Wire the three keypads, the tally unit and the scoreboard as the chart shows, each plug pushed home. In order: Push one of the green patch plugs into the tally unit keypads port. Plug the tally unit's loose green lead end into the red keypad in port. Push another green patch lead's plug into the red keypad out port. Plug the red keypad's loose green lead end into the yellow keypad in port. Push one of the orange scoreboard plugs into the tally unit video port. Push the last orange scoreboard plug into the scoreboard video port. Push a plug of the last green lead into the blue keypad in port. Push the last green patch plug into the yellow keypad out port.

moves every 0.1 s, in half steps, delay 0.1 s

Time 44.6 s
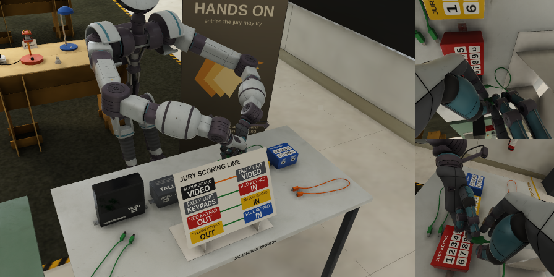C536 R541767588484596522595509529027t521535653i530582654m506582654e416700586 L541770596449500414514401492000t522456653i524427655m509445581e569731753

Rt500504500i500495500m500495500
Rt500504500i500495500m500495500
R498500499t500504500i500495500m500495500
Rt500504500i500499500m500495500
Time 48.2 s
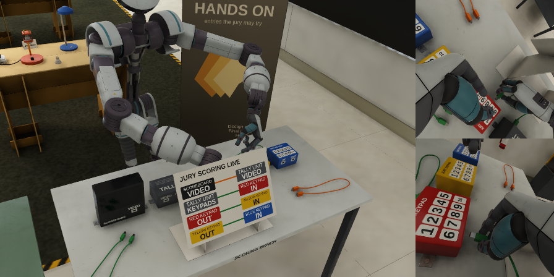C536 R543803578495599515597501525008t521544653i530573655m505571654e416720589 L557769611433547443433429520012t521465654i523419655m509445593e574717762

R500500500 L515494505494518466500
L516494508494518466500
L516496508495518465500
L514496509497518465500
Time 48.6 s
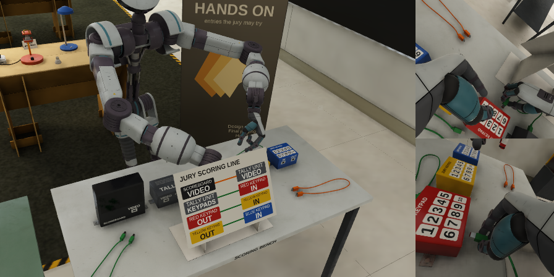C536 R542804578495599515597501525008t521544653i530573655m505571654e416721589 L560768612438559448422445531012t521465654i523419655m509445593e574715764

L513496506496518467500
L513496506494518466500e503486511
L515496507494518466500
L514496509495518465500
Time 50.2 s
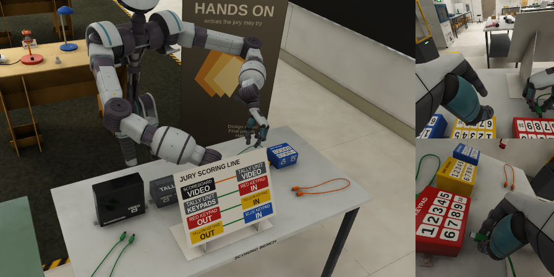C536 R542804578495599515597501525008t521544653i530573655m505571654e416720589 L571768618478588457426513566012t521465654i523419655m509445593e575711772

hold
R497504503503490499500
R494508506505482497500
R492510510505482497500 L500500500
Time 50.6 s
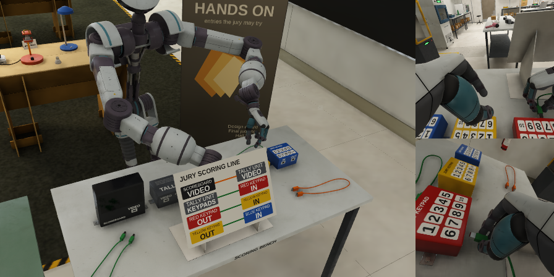C536 R542804579494599516596501529008t521544653i530573655m505571654e416721590 L571768618478588457427514566012t521465654i523419655m509445593e575711772

R493506508503490499500
R495500509503494499500
R495500509
R495502509
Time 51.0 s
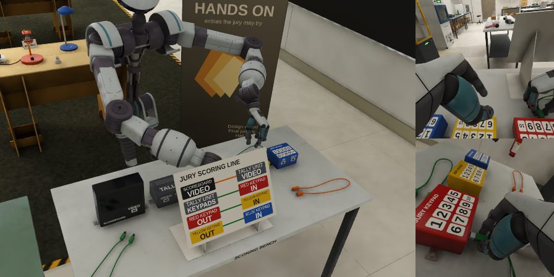C536 R541805581494598518593499536008t521544653i530573655m505571654e417724591 L571768618478588457427514566012t521465654i523419655m509445593e575711772

R496502507
R496500507
R496500507
hold
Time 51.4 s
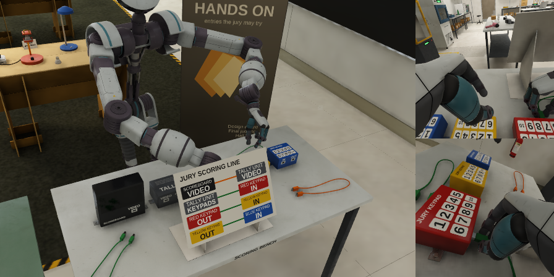C536 R540805582494598518593499536008t521544653i529573655m505571654e416724590 L571768618478588457427514567012t521465654i523419655m509445593e575711772

hold
hold
R494502511
R493502515
R490502518
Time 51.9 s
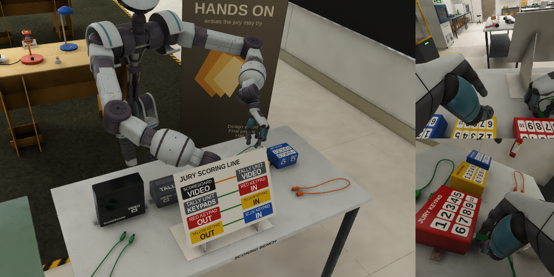C536 R540805582495598518593499535008t520544653i529573655m505571654e415724590 L571768618478588457427514566012t521465654i523419655m509445593e575711772

R491500516500500500500
R490502518
R489502522
R489502522
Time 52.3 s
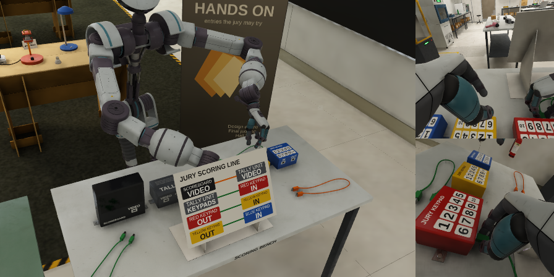C536 R539805583495598517594498535008t519544653i529574655m505572654e413723589 L571768617478588458427513567012t521465654i523419655m509445593e575711772

R489504522
R488504523
R488504523
R490502518
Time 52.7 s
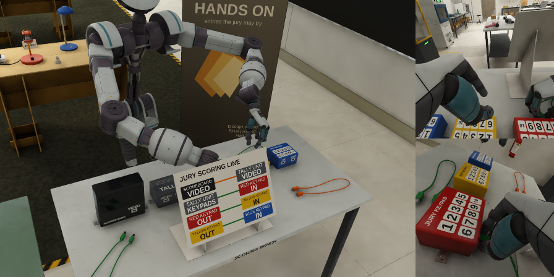C536 R539805585495598518594498535008t517545652i529574655m505573655e411723588 L571768617478588458427513567012t521465654i523419655m509445593e575711772

hold
hold
hold
R496504507t507520493i500484494 L495492515504494501500
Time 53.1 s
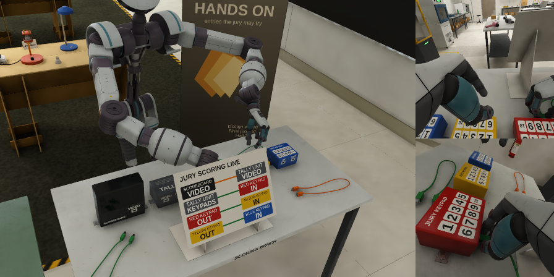C536 R538805585496598517594498535008t517545652i529574655m505573655e411723588 L571768617478588458427513567012t521465654i523419655m509445593e575711772

R500504500t506518494i500485495m501492497 L493488527508488501500
R499504497t505511497i500491497m501496498 L492484537512484502500e503480511
Rt504498499i500501499m501504499 L491486541516482501500
R498504499t503489501i500508500m501510500 L493486546518480502500
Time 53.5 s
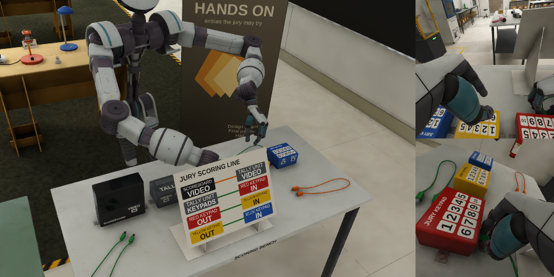C536 R539805584495598518594498535009t518545653i530574655m505573655e413724589 L570766623480590461421509561012t521465654i523419655m509445593e575710774

R500498500t503488501i500509500m500510500 L491486547520478503500
R501476498t501490501i500508500 L489486551522476503500
R503448497503502499500t500496500i500503500m500502500 L489484551522476503500
R502426501506506494500t500499500e476464484 L491486552522476503500
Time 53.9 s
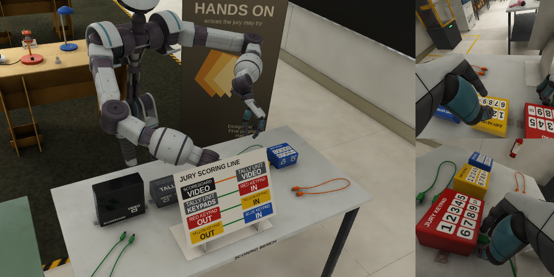C536 R539803584495598518594499535031t521533653i530584655m506584654e413723589 L569764633484594470412500548012t521465654i523419655m509445593e575706776

R499420508512510489500i500499500 L491488552522476503500
R495424515518516485500 L491486552522476503500
R492438518523518480500 L489486551524476504500e504478489
R494448525526520479500 L491488552524474504500e504478487
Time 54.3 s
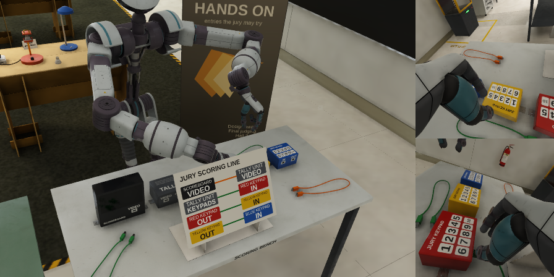C536 R539787587504596527596488527031t521532653i530583655m506584654e406717585 L567761644486597481406493532012t521465654i523419655m509445593e575703776

R499452529526520479500 L492486550522476503500e503480486
R508454539526520479500 L492486550522476503500
R518454546525520477500 L493486552522476503500
R527456558525522477500 L493488552524476504500
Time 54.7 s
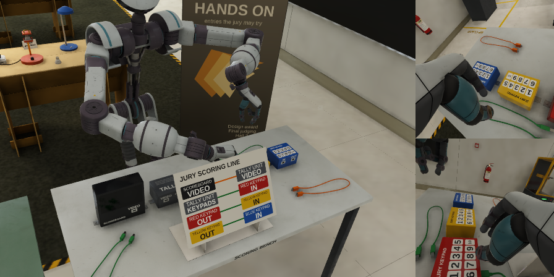C536 R540777593523589540595471511031t521532653i530583655m506584654e394720583 L566758655486599492402488514012t521465654i523419655m509445593e576699774

R535456565524522478500 L491488552524476504500
R542456571526520479500 L492486548522476503500
R547458575524520478500 L492488548522476503500e502484488
R551462576524518478500e512520508 L493492546522478503500e502474488
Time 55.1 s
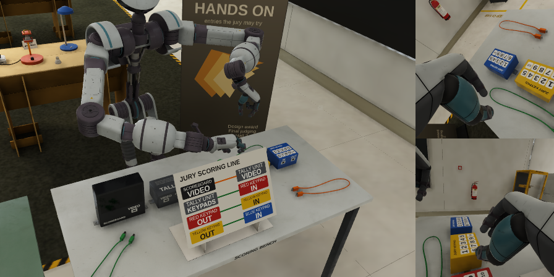C536 R548767607541576550590457491031t521532653i530583655m506584654e389725584 L564755666485599504401485496012t521465654i523419655m509445593e576698773

R549462573522518480500e522504505 L494490542520480503500e502464488
R546466566518516483500e528500505 L496490539518482502500e501460490
R541472560516514484500e529504508 L495490534516484503500e501460492
R537476552515512488500e528516509 L494492530514486503500e500466494
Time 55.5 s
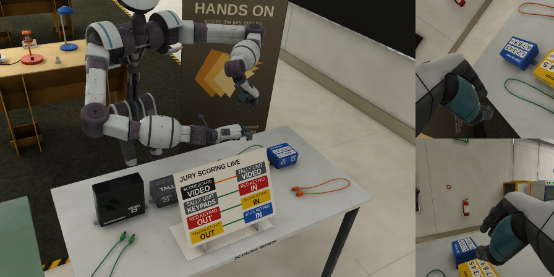C536 R558758621556563554582448475031t521532653i530583655m506584654e393726585 L563753675482598513403485480012t521465654i523419655m509445593e576691772

R532480544512510489500 L498494525512488502500e499474496
R527482539509508491500 L499496521510490501500e499478496
R522486528509508492500e518520510 L499494516508492501500e499480497
R513492517 L498496512e499488497
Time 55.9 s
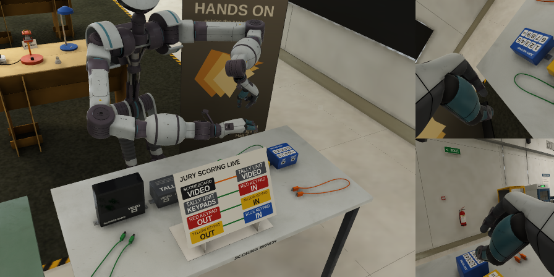C536 R565754630564554554576445465031t521532653i530583655m506584654e398729587 L563752680480596519405486471012t521465654i523419655m509445593e576686771

L499500504502498501500e501496498
L500500500
hold
R500500500
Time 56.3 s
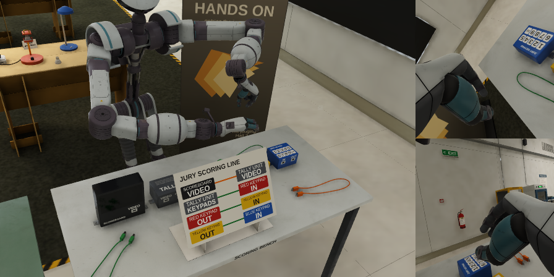C536 R566754631565553554575445463031t521532653i530583655m506584654e400730587 L562752681479596520406486470012t521465654i523419655m509445593e576684771

B501499498
B502496492
B504490482
B506484471
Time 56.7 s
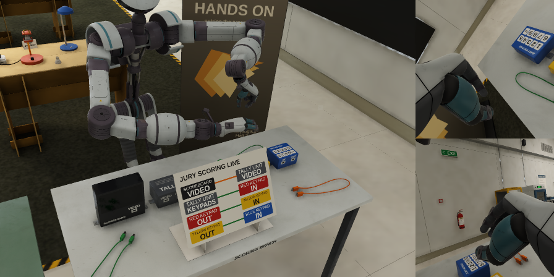C536 R565753629566553553574445462031t521532653i530583655m506584654e398730587 L562752679479596520405486471012t521465654i523419655m509445593e576684769

B509479461
B510475453
B512470445
B513467439
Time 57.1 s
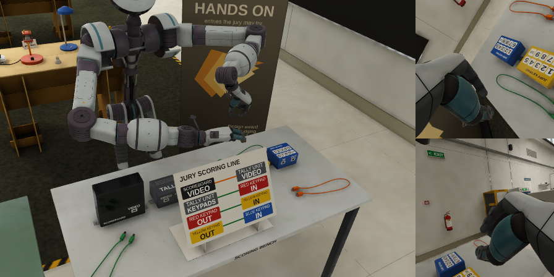C536 R547753604572553546570445454031t521532653i530583655m506584654e380730582 L549752654482596522403486482012t521465654i523419655m509445593e575684746

B514464433
B514461429
B515459425
B515458424
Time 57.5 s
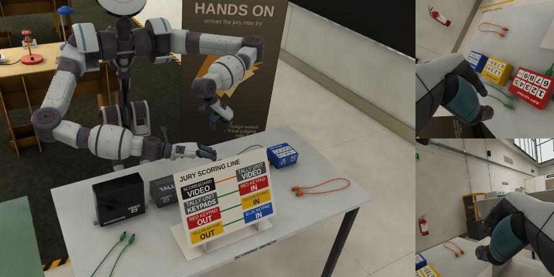C536 R517753572578553533561445443031t521532653i530583655m506584654e345730577 L528752621485596525401486498012t521465654i523419655m509445593e566684703

B515459424
B515460425
B515461428
B514463432
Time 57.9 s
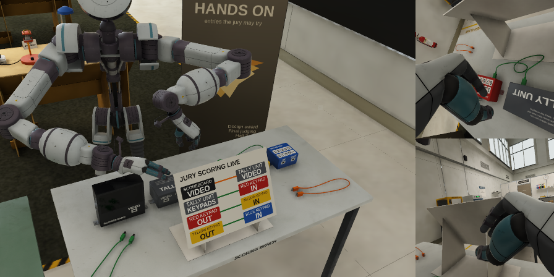C536 R465753536584552514546445431031t521532653i530583655m506584654e304730581 L487752581492596528403486521012t521465654i523419655m509445593e547684657

B513466438
B511470444
B510474451
B508479460
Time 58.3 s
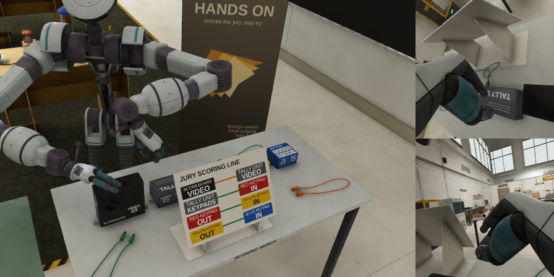C536 R427753519585552501535445424031t521532653i530583655m506584654e270730590 L456752560497596529408486536012t521465654i523419655m509445593e523684622

B507484469
B505489480
B503494490
hold
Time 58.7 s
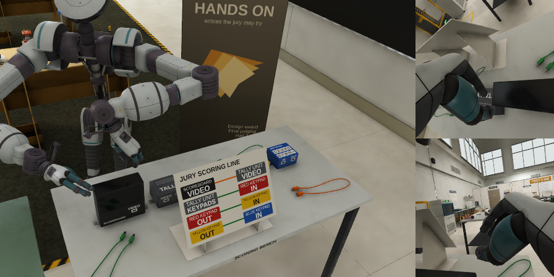C536 R402753512585552493527445421031t521532653i530583655m506584654e254730597 L435752550500596529411486544012t521465654i523419655m509445593e509684605

hold
hold
hold
hold
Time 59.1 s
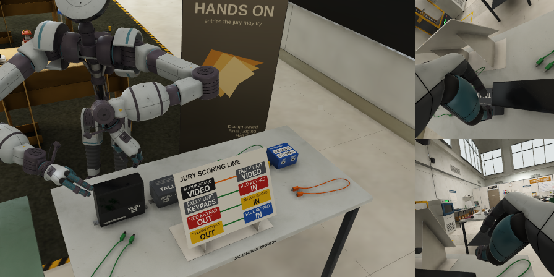C536 R403753512585553493528445421031t521532653i530583655m506584654e253730597 L435752550499596529412486544012t521465654i523419655m509445593e508684605

R497518482 L496506473e491480491
R499536464 L498512449e474458477
R503556448 L498518423e458440463
R503564435 L499524409e451450458
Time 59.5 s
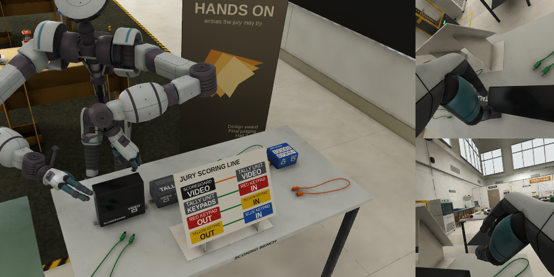C536 R402758508585553493528445421031t521532653i530583655m506584654e255734598 L435754544499596529412486544012t521465654i523419655m509445593e505680602

R501572429498500499500 L497530400e448478453
R499572426 L497536400498498499500e448506453
R500576430 L497552406e447524451
R502566431 L499562413e451530456
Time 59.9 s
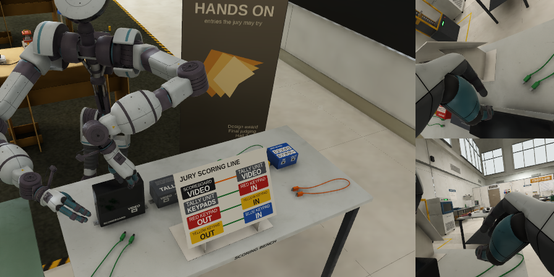C536 R403772494585553493528444422031t521532653i530583655m506584654e269750599 L434761525499595530411486543012t521465654i523419655m509445593e495675593

R502562437 L501582435e460540463
R502560444499502497500 L502598456498500499500e469548473
R501548452 L504604482e481550481
R503542459 L503602497e489552490
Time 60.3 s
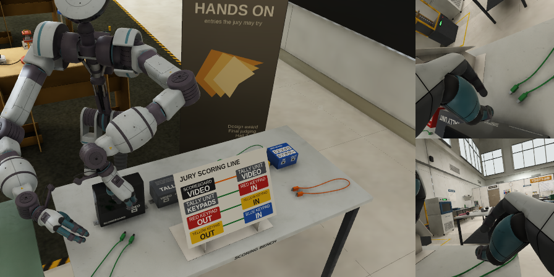C536 R403784481586551493527443422031t521532653i530583655m506584654e286759599 L434777512499595530411486543012t521465654i523419655m509445593e486682586

R501536466 L504598506e496560494
R503524473 L501584503
R501516485 L501576503
L499568504
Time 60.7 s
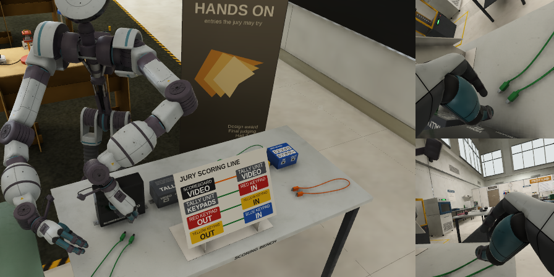C536 R403789475586551493527443422031t521532653i530583655m506584654e298760597 L435793512499596530411486543012t521465654i523419655m509445593e484693584

L499552502
L499540502
L502524501
L502510501
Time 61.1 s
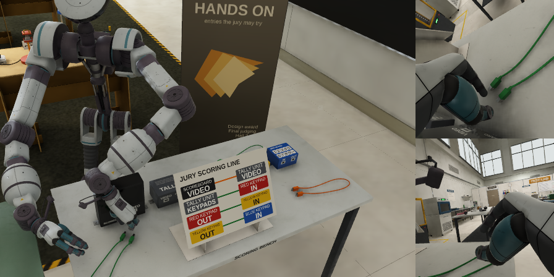C536 R403790474585551492527443422031t521532653i530583655m506584654e299760597 L435805513500596529411486543012t521465654i523419655m509445593e482699583

hold
hold
hold
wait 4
L494508487498488493500
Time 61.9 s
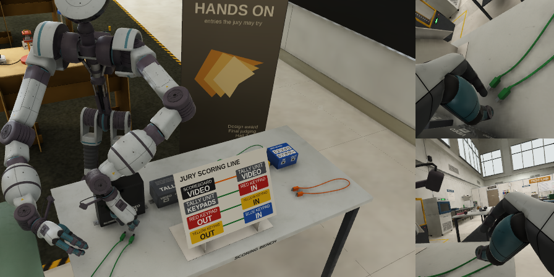C536 R403790474585551492527443422031t521532653i530583655m506584654e299760597 L435806513499596529411486543012t521465654i523419655m509445593e482700583

L488518473494480485500e443512468
L480526466494476481500
L481526468493478483500t500497500i500503500
R498502499 L487528481496486488500t500494500i501507500
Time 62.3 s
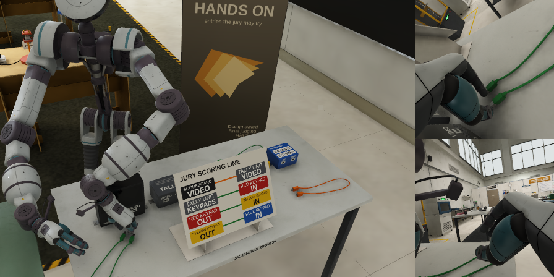C536 R403790474585551492527443422031t521532653i530583655m506584654e299760597 L434808509504596526406494533012t521465654i523419655m509445593e474702579

L497524491497494495500t500494500
Lt500494500i501507500
L500504500t500494500i501507500
Lt500497500i501505500
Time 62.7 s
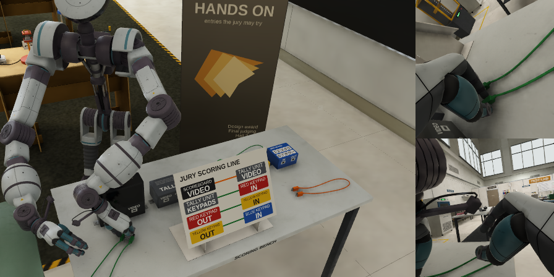C536 R403791474585551492527443422031t521532653i530583655m506584654e299760597 L432812506507597525404500527003t521459654i524426655m509445593e467706576

Lt501495498i501505498m500500499
Lt501491496i502509496m500501496
L500504500t501488496i502513495
L506492500500504500500m500500496
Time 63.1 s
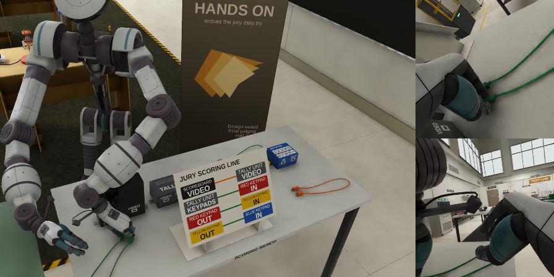C536 R403791474585551492527443422031t521532653i530583655m506584654e299760597 L432812506507597525404500527000t521457653i524428655m509445592e467706576

L514482496500512500500m500500496
L528480491500524500500t502491498i502511497m500500496
L542488489500532500500t501494499i501507498m500500496
L552496490500538500500t501495499i501506498m500500496e547476522
